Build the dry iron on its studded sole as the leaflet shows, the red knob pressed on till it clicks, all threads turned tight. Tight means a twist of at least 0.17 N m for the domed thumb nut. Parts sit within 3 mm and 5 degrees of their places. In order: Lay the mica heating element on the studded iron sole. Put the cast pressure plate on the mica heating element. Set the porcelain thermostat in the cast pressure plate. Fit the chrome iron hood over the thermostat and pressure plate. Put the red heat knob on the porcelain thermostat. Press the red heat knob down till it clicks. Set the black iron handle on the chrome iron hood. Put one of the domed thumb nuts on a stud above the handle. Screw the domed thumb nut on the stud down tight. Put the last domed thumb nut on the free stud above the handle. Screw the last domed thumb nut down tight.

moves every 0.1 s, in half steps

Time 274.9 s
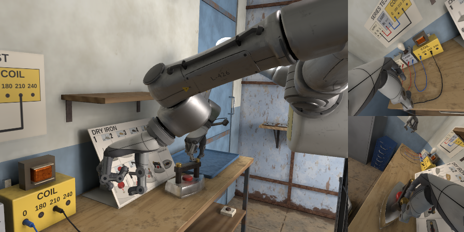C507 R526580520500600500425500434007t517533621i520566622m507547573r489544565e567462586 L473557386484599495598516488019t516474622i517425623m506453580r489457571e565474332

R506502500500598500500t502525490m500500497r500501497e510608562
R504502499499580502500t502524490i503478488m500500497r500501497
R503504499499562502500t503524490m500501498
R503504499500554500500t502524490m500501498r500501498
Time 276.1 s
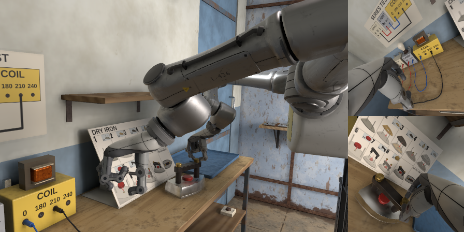C507 R527580520500600500423500563008t517533622i518566623m507548568r488547560e555491580 L473557386484599495598516488019t516474622i517425623m506453580r489457571e565474332

Rt502525490
Rt502525490
Rt502525490
Rt503528488i505476485
Rt503530487i506474484
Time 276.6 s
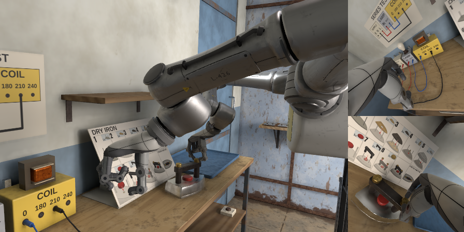C507 R527580520500600500426500567008t517533622i519566623m507548568r488547560e554491579 L473557386484599495598516488019t516474622i517425623m506453580r489457571e565474332

R503504499500504500500t503530486i506473483
R501506496500510500500t503530486
R503506497500516500500t503530486
R503506497500520500500t503530486
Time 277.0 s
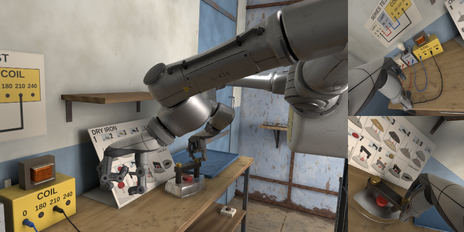C507 R527580520500600500431499572008t517533621i519566623m507548568r488547560e553492578 L473557386484599495598516488019t516474622i517425623m506453580r489457571e565474332

R501506496500522500500t503530486
R501506496498522499500t503530486
R501506496498520499500t503530486
R501506496500514500500t503530486
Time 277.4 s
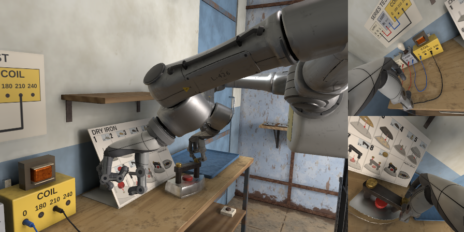C507 R527580520500600500441500581008t517533622i519566623m507548568r488547560e552494577 L473557386484599495598516488019t516474622i517425623m506453580r489457571e565474332

R501506496500510500500t503530486
R501506496500510500500t503530486
R501506496500510500500t503530486
R501506496500508500500t503530486
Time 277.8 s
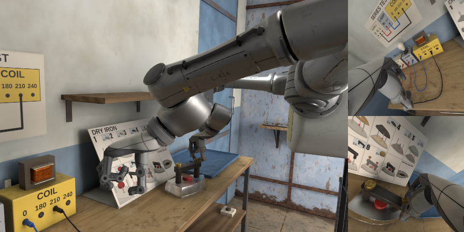C507 R527580520500600501445499584008t517533622i519566623m507548568r488547560e551495575 L473557386484599495598516488019t516474622i517425623m506453580r489457571e565474332

R502498501500500500500t503530486
Rt503530486
Rt503530486
Rt503530486
Rt503530486
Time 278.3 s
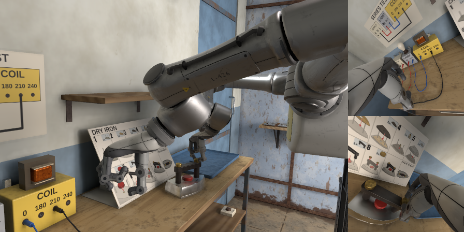C507 R527580520500600500444500583008t517533622i519566623m507548568r488547560e551495576 L473557386484599495598516488019t516474622i517425623m506453580r489457571e565474332

Rt503530486
Rt503529487i505474484
Rt503528487
R501502498500506500500t503528487
R501504496500514500500t503527488i505475485e491502482
R501504496498520499500t503527488e490496480
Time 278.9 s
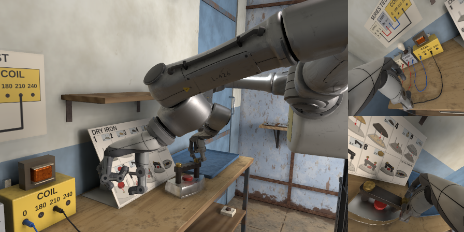C507 R527580520500600501449499586008t517533622i519566623m507548568r488547560e551495575 L473557386484599495598516488019t516474622i517425623m506453580r489457571e565474332

R501504496498520499500t503527488e490492480
R501504496500520500500t503527488e490496480
R501506496500520500500t503527488e490494480
R501504496500522500500t503527488i505475486
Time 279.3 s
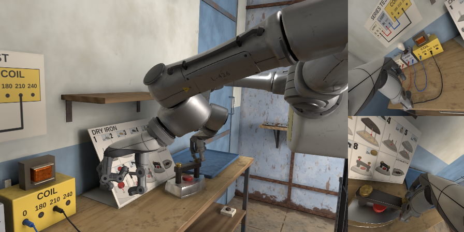C507 R527580520500600500461500592008t517533622i518566623m507548568r488547560e549492571 L473557386484599495598516488019t516474622i517425623m506453580r489457571e565474332

R501504496500522500500t503527488e491496482
R501506498500518500500t503527488
R501506498500514500500t503527488e493498483
R501506498500510500500t503527488
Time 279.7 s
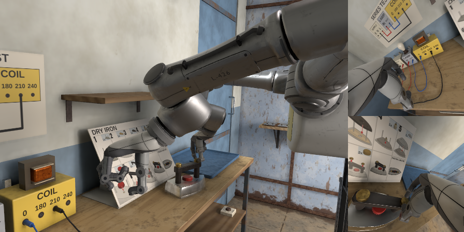C507 R527580520500600500471499596008t517533622i520566623m507548568r488547560e548491569 L473557386484599495598516488019t516474622i517425623m506453580r489457571e564474332

R499506497500510500500t503527488
R501506498498510499500t503527488
R501506498498508499500t503527488e495500488
R501506498500512500500t503527488e494498486
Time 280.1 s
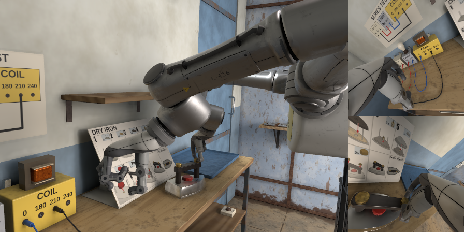C507 R527580520500600500475500597008t517533622i520566623m507548568r488547560e548490568 L473557386484599495598516488019t516474622i517425623m506453580r489457571e564474332

R501506498500518500500t503527488e493498483
R501506498500520500500t503527488
R501506498500522500500t503527488
R503506499500516500500t503527488
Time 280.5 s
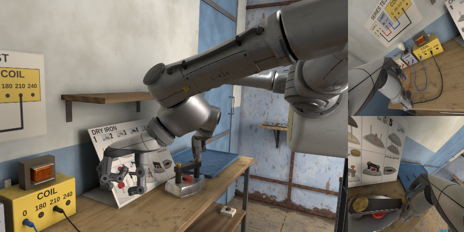C507 R527580520500600500488500599008t517533622i520566623m507548568r488547560e547490566 L473557386484599495598516488019t516474622i517425623m506453580r489457571e564474332

Rt503527488
Rt503527488
Rt503527488
Rt503525489i503478487
R503504499t501512496i501489495
R503500499t500499500i500500501
Ri500501500
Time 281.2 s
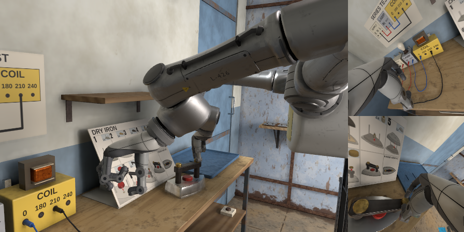C507 R526580520500600501489499599009t517533622i520567624m507548568r488547560e547490565 L473557386484599495598516488019t516474622i517425623m506453580r489457571e565474332

hold
Rt500498500i500501500
Rt500497500i500502500
Rt499494500i499507500m500499502r500499502
R504500501i498508500m500499506r500498505
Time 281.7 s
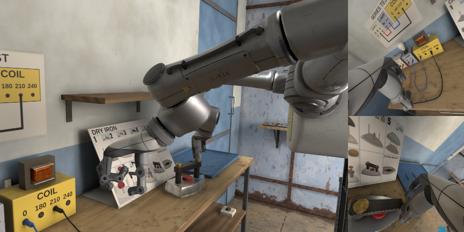C507 R527580519500600500490500599014t516529622i520571623m507548568r488547561e547490565 L473557385484599495598516488019t516474622i517425623m506453580r489457571e565474332

Rt500497500i498506500m500498508r500499506
R502498501500502500500i499502500m500499508r501499506
Ri499500500m500500506r501499505
R504490501i499499500r500498504e499490496
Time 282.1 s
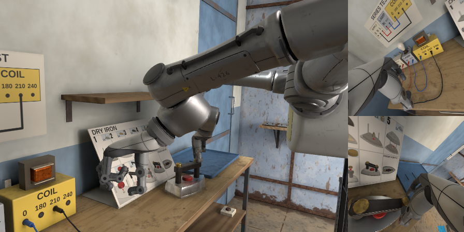C507 R527580519500600500491500600019t516526622i518577623m507546578r489545568e547490565 L473557386484599495598516488019t516474622i517425623m506453580r489457571e565474332

R503476503r500499503e502462494
R508456502499502504500m500500501e506444495
R516440501499506510500e510440501
R529440503496512518500e513454511
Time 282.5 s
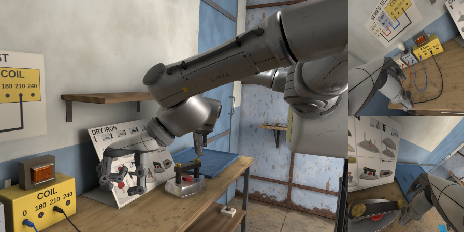C507 R528572520497600500492500600019t516526622i517576623m507547580r489544571e548480565 L473557385484599495598516488019t516474622i517425623m506453580r489457571e565474332

R541458504497516524500
R546474506495518528500
R547480504495520530500e504484501
R547480504492520531500e504470493
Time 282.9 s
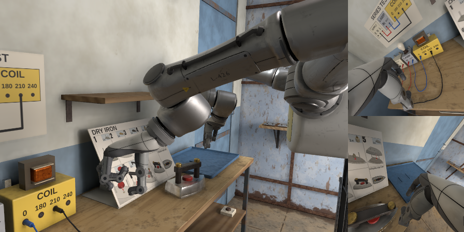C507 R536565520476597498505503600019t516526622i517576623m507547580r489544571e550475567 L473557386484599495598516488019t516474622i517425623m506453580r489457571e565474332

R549482503491520529500e504466489
R549482505491520529500e502478488
R549480505491520529500
R547482504489518528500
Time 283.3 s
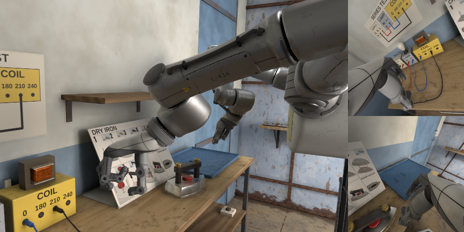C507 R543561521458591496516511598019t516526622i517576623m507547580r489544571e550470565 L473557385484599495598516488019t516474622i517425623m506453580r489457571e565474332

R543484503487518527500e495496488
R537486503488514524500e496484478
R529490503493510517500e496478472
R518492502497506510500e498484480
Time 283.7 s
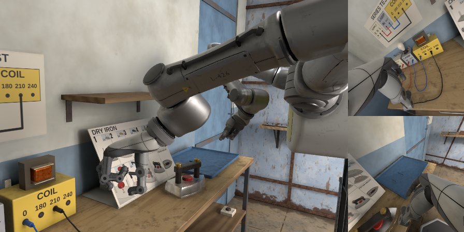C507 R551558521440580495524524594019t516526622i517576623m507547580r489544571e550467560 L473557386484599495598516488019t516474622i517425623m506453580r489457571e565474332

Re500492494
hold
R503500503
hold
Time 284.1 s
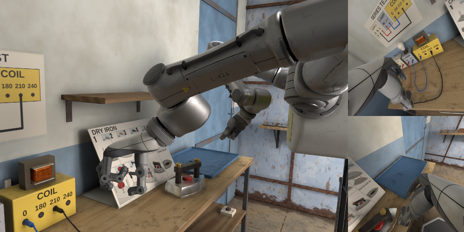C507 R552557522439579495524525594019t516526622i517576623m507547580r489544571e550467559 L473557386484599495598516488019t516474622i517425623m506453580r489457571e565474332

hold
hold
hold
hold
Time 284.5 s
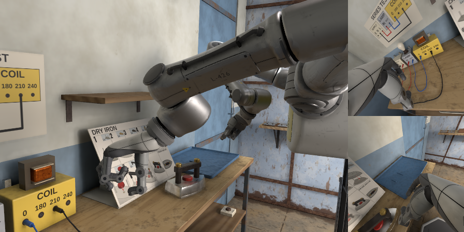C507 R552557522439579495524524594019t516526622i517576623m507547580r489544571e550467559 L473557385484599495598516488019t516474622i517425623m506453580r489457571e565474332

hold
hold
hold
hold
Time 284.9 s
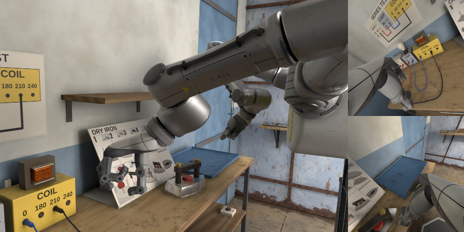C507 R552557522439579495524525594019t516526622i517576623m507547580r489544571e550467559 L473557386484599495598516488019t516474622i517425623m506453580r489457571e565474332

done
